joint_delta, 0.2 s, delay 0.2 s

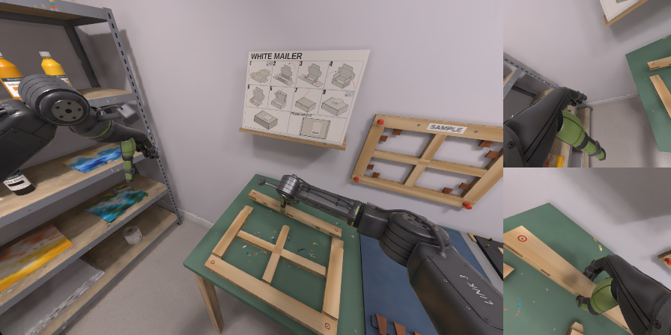R joints 75 21 -85 73 41 -76 82, 633 -114 54, 0 4 -100, 92 -40 -1, 35, tips 15 22 124, 24 72 125, 6 71 126, -10 43 56, -22 42 51. L joints 94 64 -61 103 76 -91 35, 502 331 337, 1 0 -100, -100 0 -1, 96, tips 15 12 123, 21 -106 124, 4 -106 125, -13 -107 122, -28 -104 102. Torso joints 400. Base. Camera 113 6 590, 84 4 -54, 5 -100 0

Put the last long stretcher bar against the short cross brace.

R496498499493498507497485t501522494i499490498m500488496r500499500l500500500
